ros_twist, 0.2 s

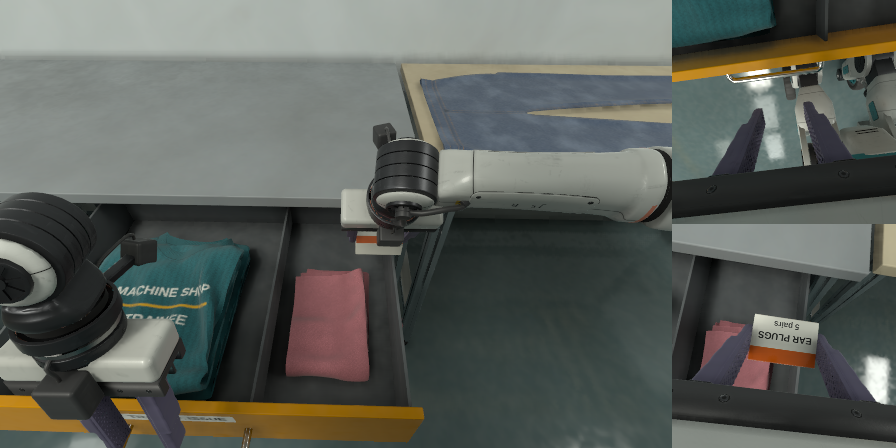R 541 -74 183, 49 -2 -87, -3 -100 0, 78. L 236 210 187, -23 0 -97, -1 -100 0, 52. Base. Head 0 46. Camera 151 0 611, 70 0 -72, 0 -100 0

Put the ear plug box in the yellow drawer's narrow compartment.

right_twist: {linear: {x: 0.073, y: 0.133, z: -0.085}, angular: {x: 0.00, y: 0.00, z: 0.00}}
right_gripper: {position: 0.074}
left_twist: {linear: {x: -0.090, y: 0.034, z: -0.014}, angular: {x: 0.00, y: 0.07, z: -0.05}}
left_gripper: {position: 0.052}
cmd_vel: {linear: {x: 0.000, y: 0.000}, angular: {z: 0.00}}
head: {pan: 0.00, tilt: 0.00}
